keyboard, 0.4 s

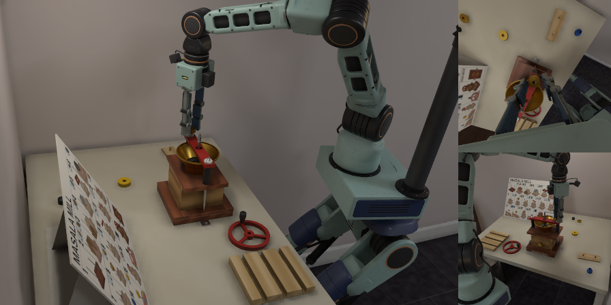R -40 573 1128, 0 100 0, 48 0 88, 38. Camera 783, 6 50 87, 99 -11 0

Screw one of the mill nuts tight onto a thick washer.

> a1 r1 w1 q51
